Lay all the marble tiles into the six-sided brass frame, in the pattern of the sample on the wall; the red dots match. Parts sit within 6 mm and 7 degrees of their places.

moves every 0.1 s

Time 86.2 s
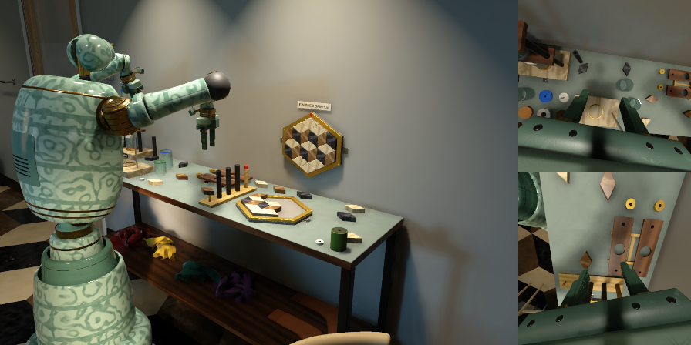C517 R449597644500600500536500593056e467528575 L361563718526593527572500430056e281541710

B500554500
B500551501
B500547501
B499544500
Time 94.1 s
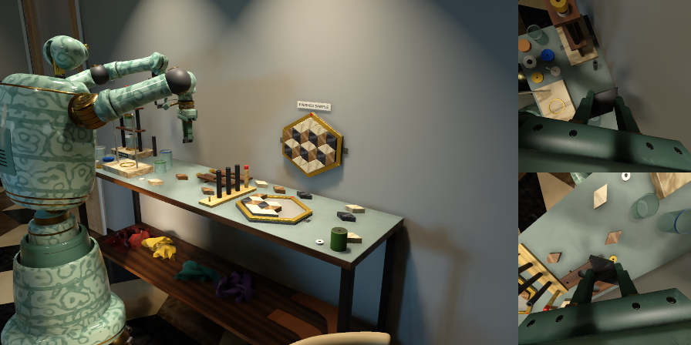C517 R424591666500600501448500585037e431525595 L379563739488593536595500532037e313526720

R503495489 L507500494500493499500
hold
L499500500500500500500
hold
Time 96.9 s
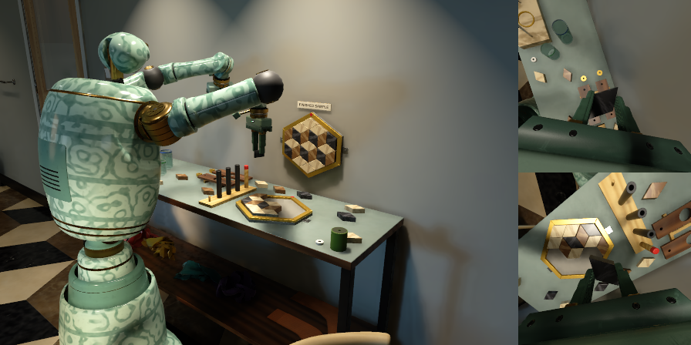C517 R501590601500600500448500585037e507524530 L457563676487593535594500535037e393526654

B500440500
B500442500
B500444499
B500447499
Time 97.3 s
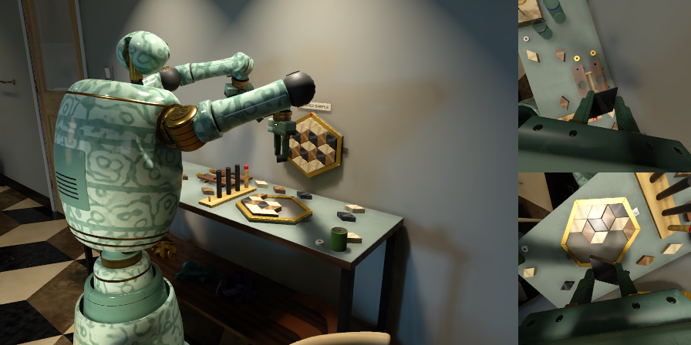C517 R521590585500600500448500585037e527524513 L478563659487593535594500535037e413526638

B500449500
B500452500
B500456500
B500459500
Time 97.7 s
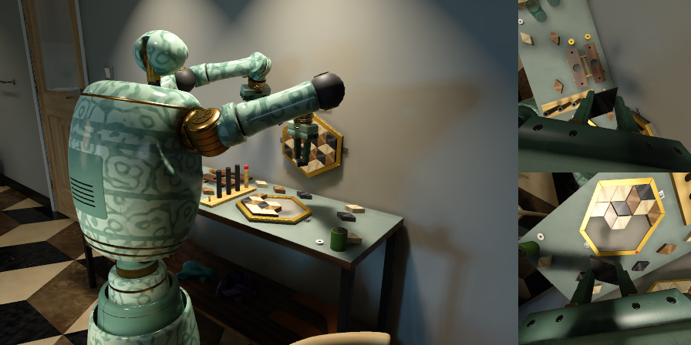C517 R540590570500600500448500585037e544524499 L496563644487593535594500535037e430526624

B500463500
B500467500
B500472499
B500476499
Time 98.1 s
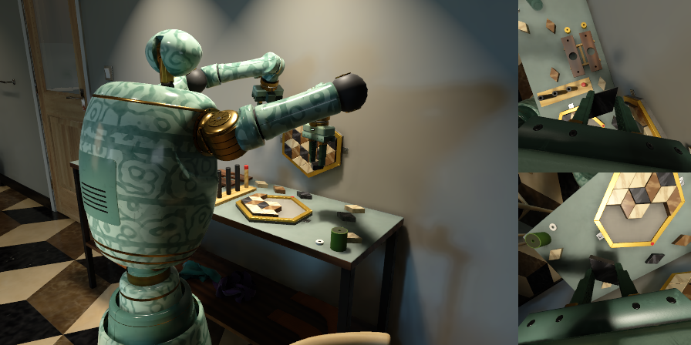C517 R550590561500600500448500586037e556524490 L506563636487593535594500535037e442526615

B500481500
B500486500
B500491500
B500495500
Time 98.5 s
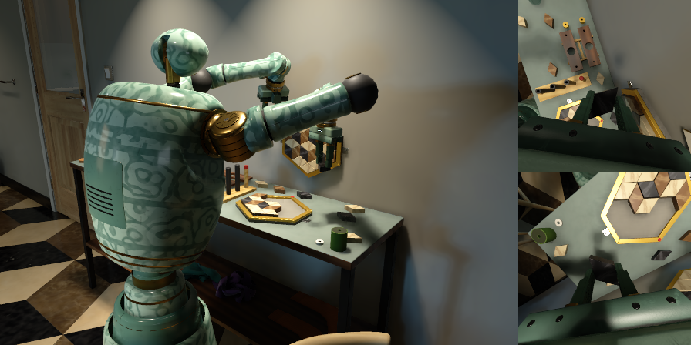C517 R555590557500600500448500586037e561524485 L511563632487593535594500535037e447526610

hold
hold
L498506493
L498515485
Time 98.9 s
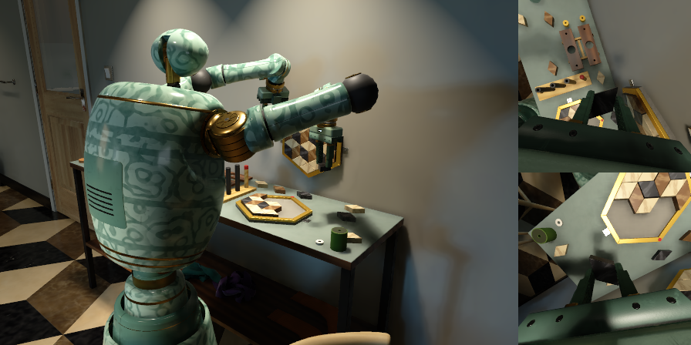C517 R555590557500600500448500586037e561524485 L511564631487593535594499535037e447526611

L498524478
L498530472
L497535469
L497537468
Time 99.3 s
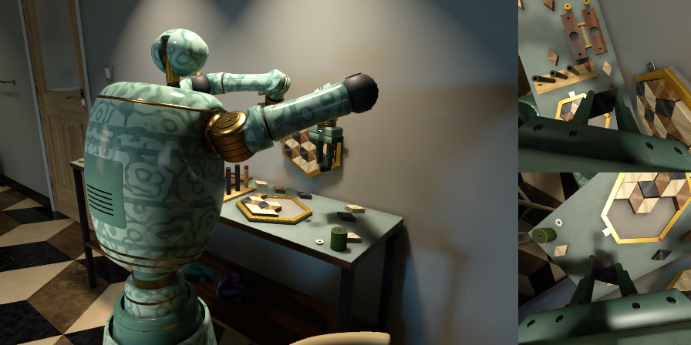C517 R555590557500600500448500586037e561524485 L510580617487592536594499535037e446530613

L497538468
L497539470
L497541471499499500500
L497542473
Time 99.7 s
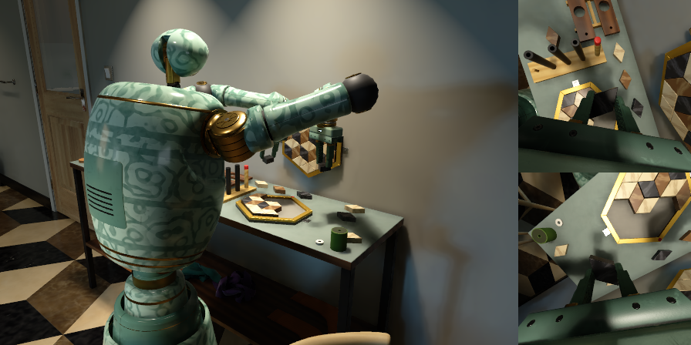C517 R555590557500600500448500586037e561524485 L509598604487593535593500536037e449538612

L498543476
L498544479
L498543484
L499539489
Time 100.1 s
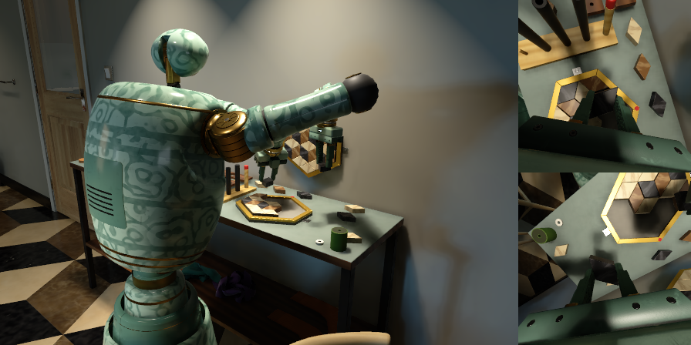C517 R555590557500600500448500586037e561524485 L509618596487593535593500536037e453550610

L499531494
L499523497
L500511499
hold
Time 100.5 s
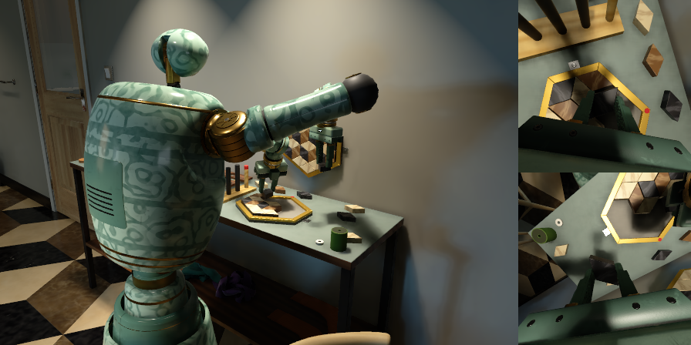C517 R555590557500600500448500586037e561524485 L509626595487593535593500536037e454557608

hold
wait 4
L499498500
hold
L500499500
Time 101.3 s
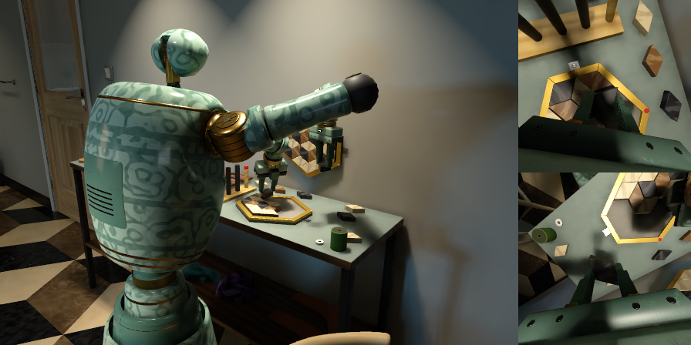C517 R555590557500600500448500586037e561524485 L509626595487593535593500536037e454557609

hold
L499500500
L499505500500499500500
R499499500 L499509499
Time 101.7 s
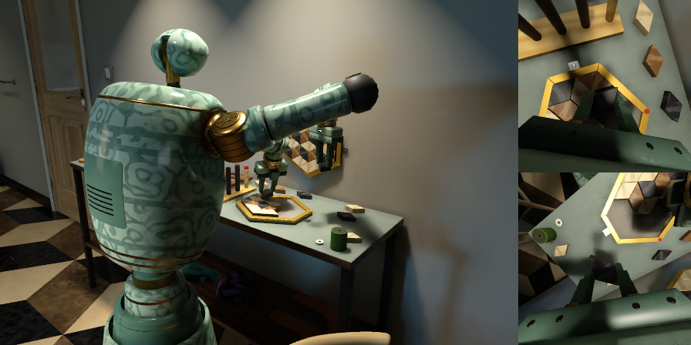C517 R555590557500600500448500586037e561524485 L509627595487593535593500536037e454558608

L497507499500499500500e499509500
L495504498
L497504498
L499504500
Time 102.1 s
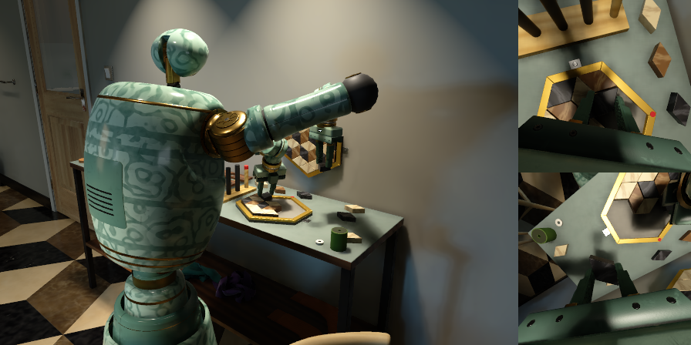C517 R555590557500600500448500586037e561524485 L507630595486593535593500537037e453560609

hold
L499501500500500500510
L499500499500500500508
hold
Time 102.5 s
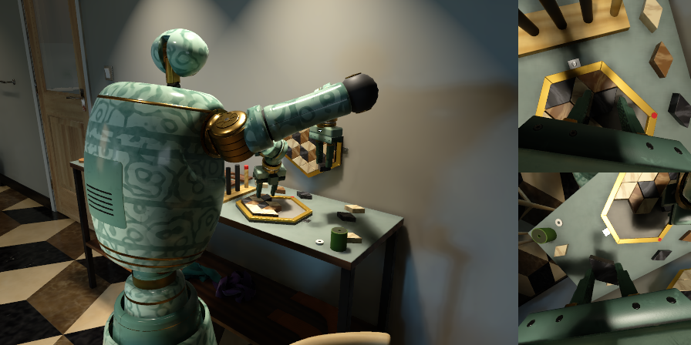C517 R555590557500600500448500586037e561524485 L507631595486593535593500537046e453561609

hold
L500499501
L502494506500502500500
R498500500 L505489513500503500511
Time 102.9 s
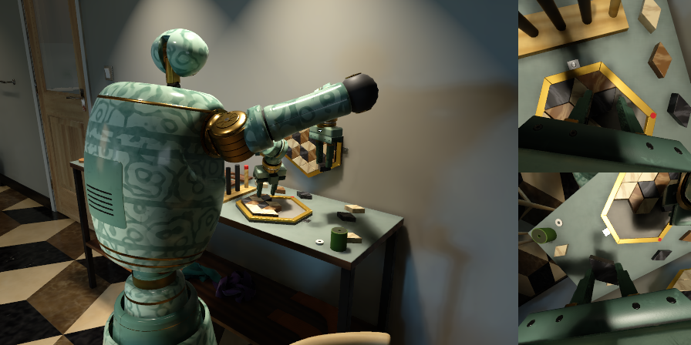C517 R555590557500600500448500586037e561524485 L508630596486593535593500536045e453560609

R491504501500498500500 L510489524500504500500
R482510502500495500500 L514492535500506500500
R472516504500493500500 L516496541500506500500
R465521505500493500500 L516498543501506499500
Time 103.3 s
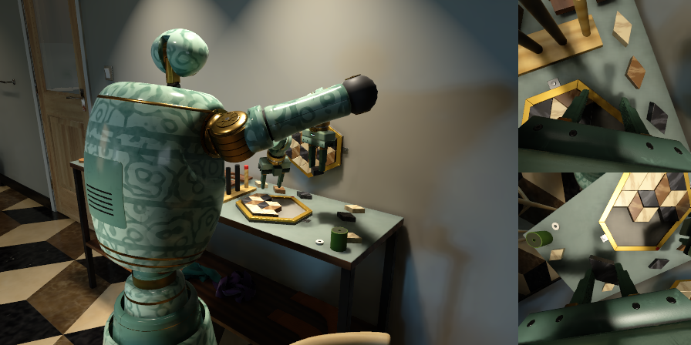C517 R547595558501600500443500582037e561526488 L514627610489593535596501529056e452561610

R462526505500492500500 L516499541501506499500
R460529505500492500500 L515500537500506500500
R462533505500492501500 L512503528500506500500
R466535505500492501500 L508504519501505499500
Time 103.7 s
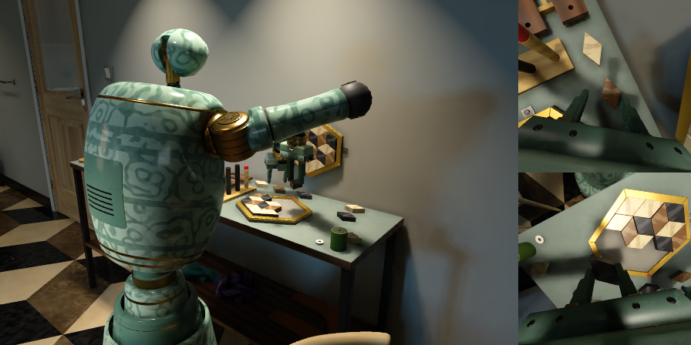C517 R531608560501600499433501574037e561531499 L520627626491593536598501520056e453564608

R472536503501492500500 L504502510501503499500
R479536502501492500500
R488530501500492501500
R496522500500493500500
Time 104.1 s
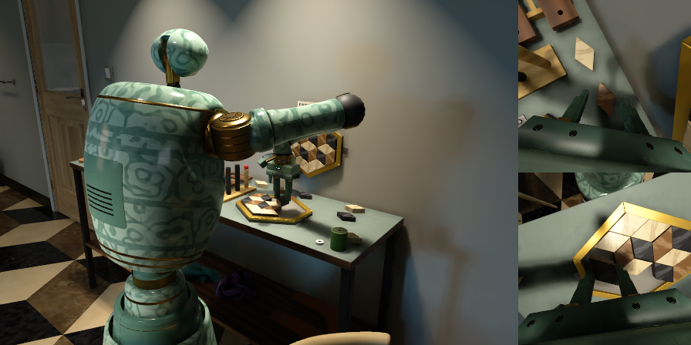C517 R521624562500600500424500566037e560539508 L521628629493593537598500518056e453564607

R499512499500496500500
hold
hold
R499500498 L500503500
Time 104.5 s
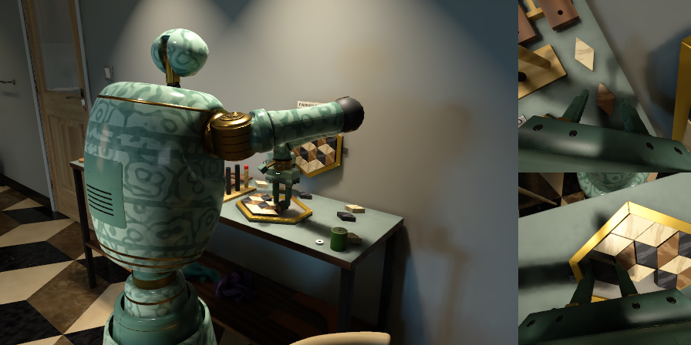C517 R521627562500600500422500563037e560541509 L521628629493593537598500518056e453564608

R498502497 L501506501
R498506497 L502507501
R499507499500499500500 L502507501
R498505501 L501507501
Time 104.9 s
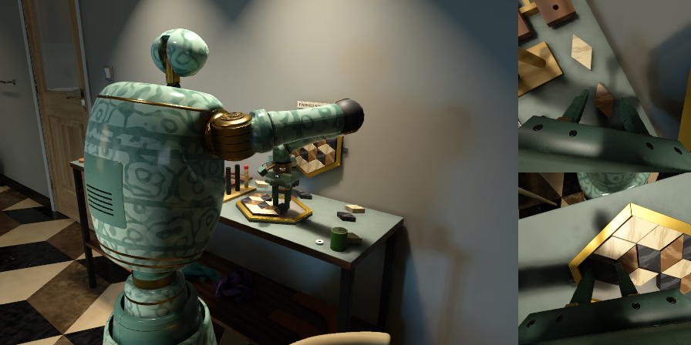C517 R520629561500600500422500562037e560542509 L522631629493593537598500518056e454566606

R497504502 L500508500
R497504502 L500507500
R499504501 L500505500
R500503500
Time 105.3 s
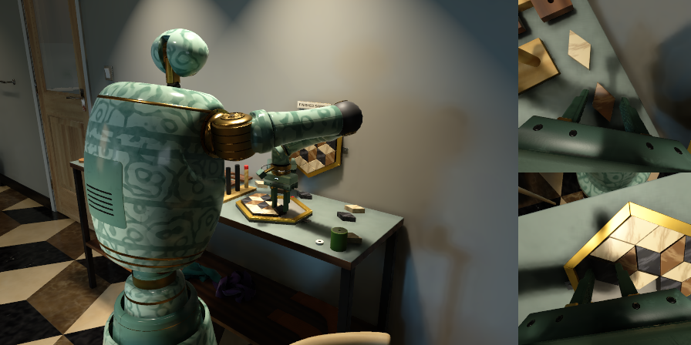C517 R519631562500600500422500562037e560544511 L522634630493593537598500518056e455568604

L499501500
hold
hold
R499499499500500500510 L500499499500500500473
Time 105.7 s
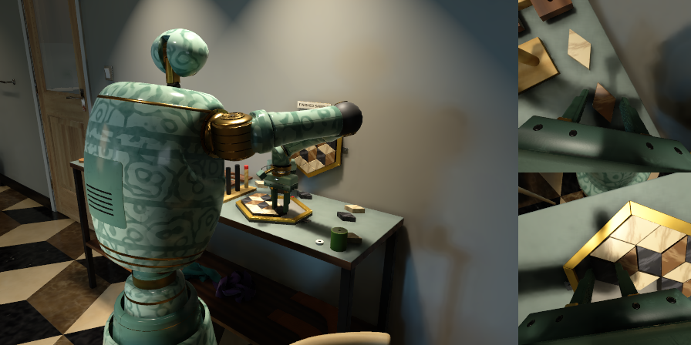C517 R520632562500600500422500562037e560544511 L522635630493593537598500518056e455568604

R499499499500500500508
hold
hold
R501499500500501500500 L500498500
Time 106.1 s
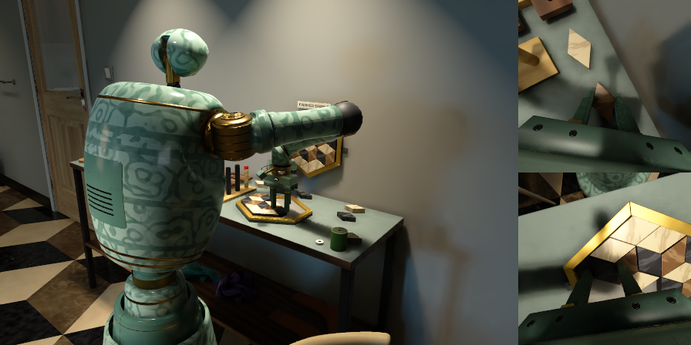C517 R519632561500600500422500562045e560544510 L522635630493593537598500518037e455568604

R506496500500504500500 L500494499500505500500
R513493499500507500511 L500489497500510500500
R520493497500509500500 L501486490500514500500
R525494494500511500500 L501485483500517500500
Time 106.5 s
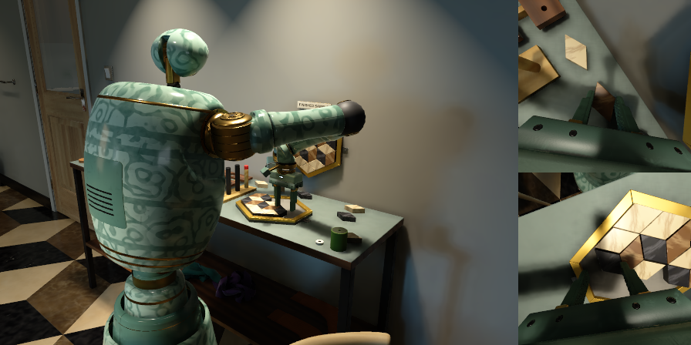C517 R525630561500600500428500569056e561543506 L522631628498593537600500504037e452566608

R529495489500512500500 L502487477500518500500e491491512
R532496486500513500500 L502490474500518500500
R533497483500513499500 L502493473500518500500
R533498480500513499500 L503495473500518500500
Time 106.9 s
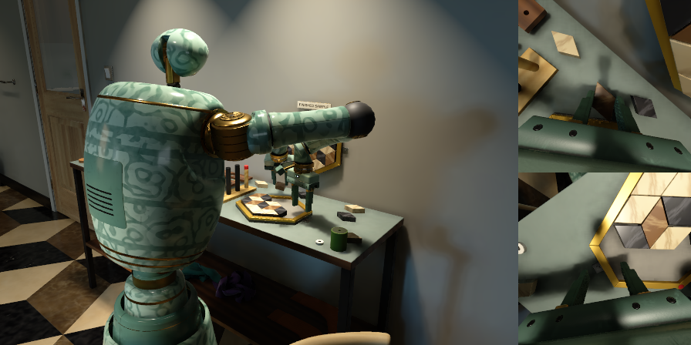C517 R539628555500600500443500582056e564542494 L523627617509593537597500476037e449564613

R531498478500513500500 L503496472500518500500
R530498476500513500500 L503497471500518500500
R529498474500513499500 L502497472500518500500
R528499472500514499500 L502497472499518500500
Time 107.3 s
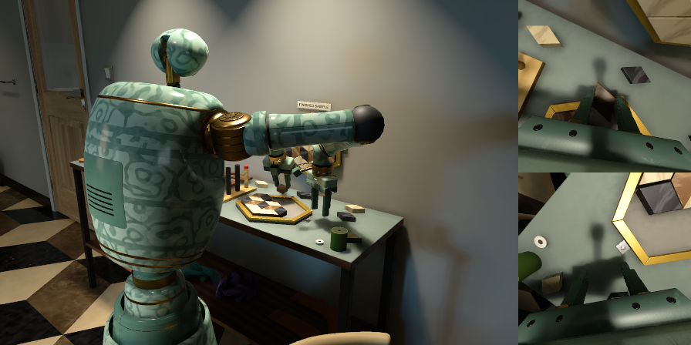C517 R553627545500600500461500592056e565543479 L525625604519592533587500450037e448564613

R525500471500514500500 L502498472499518500500
R523500471500513500500 L502499472500518500500
R521500470499513500500 L502498471500518500500
R518501470499513500500 L503498472500518500500
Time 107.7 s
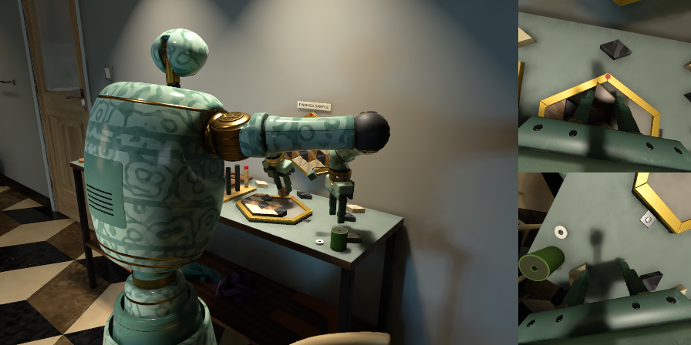C517 R563628534500600500478499598056e564545465 L526625594526593527572500430037e448565613

R516501471500513499500 L503499471500519500500
R513501475500512499500 L502499472500518500500
R508503479500511500500 L502499472500518500500
R504503484499510500500 L502499472500518500500
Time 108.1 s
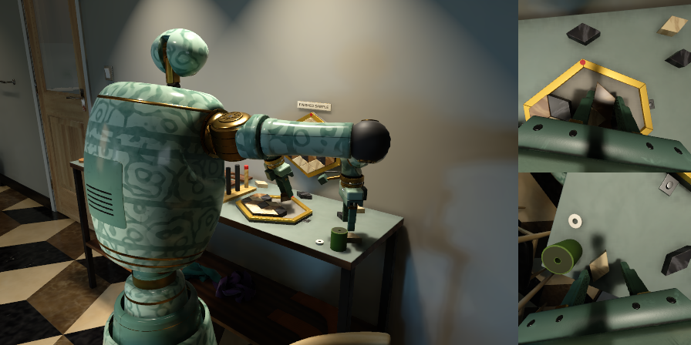C517 R570629521500600501500499600056e560547453 L527624579533593518546500411037e450567611

R502502491499506500500e497506492 L502499471500518500500
L502500472500518500500
L502500472500519500500
L502500472499519500500
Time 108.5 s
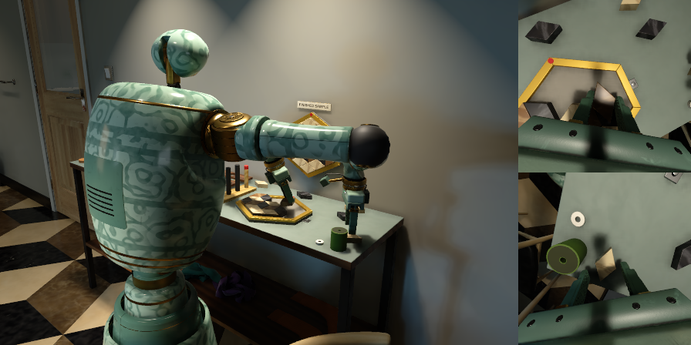C517 R571629519500600500505500600056e560549451 L529625567537593507519500402037e452569608

R499499500 L501500473499518500500
L501501475500518500500
L501502482500516500500
L500503488500514500500
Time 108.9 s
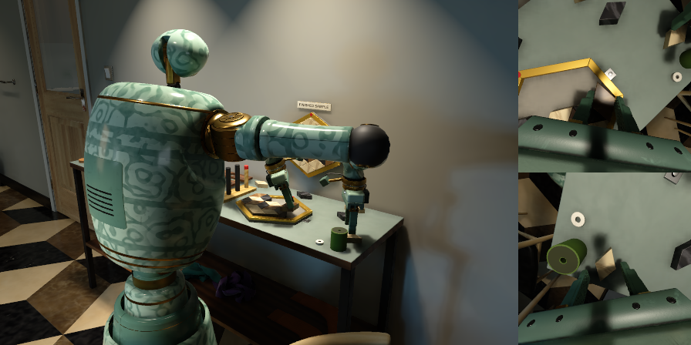C517 R571629518500600500505500600056e560549451 L529625556537593497492500400037e454571605

L500502494500508500500
hold
hold
L499499500
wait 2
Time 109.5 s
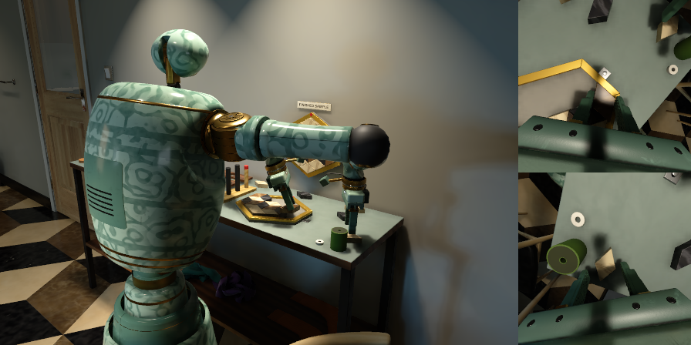C517 R571629519500600500505500600056e560549451 L530626555537593494485500401037e454572604

R500506500 L500505499
R500512500 L500509498
R500511500 L500508500
R500508500 L499504503
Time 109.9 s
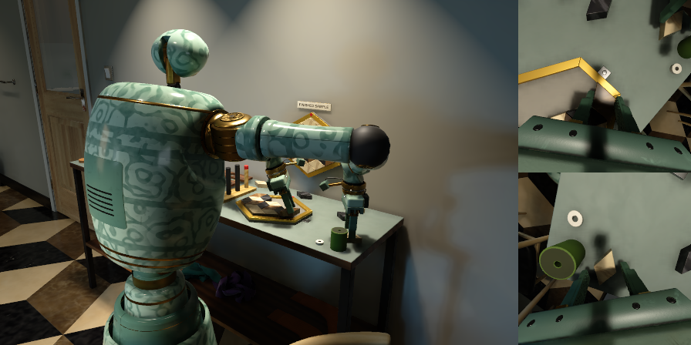C517 R571633519500600500505500600056e560550453 L530629555537593494485500401037e454574604

R500506500 L498503502
R500505500 L499504500
L500503500
R499501500
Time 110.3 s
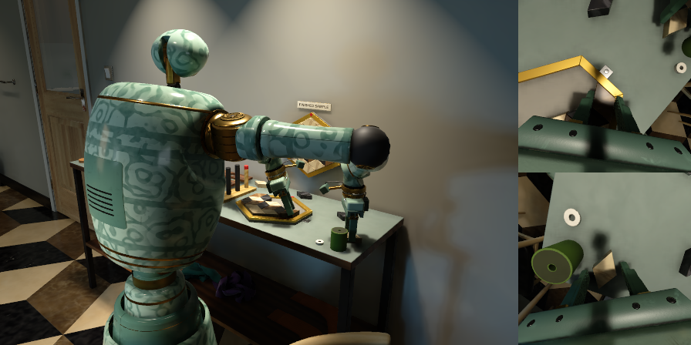C517 R571635519500600500505500600056e560550454 L529631555537593494485500401037e453575604

R499500500
hold
R500499499500501499473 L499500500500500500510
L499500500500500500508
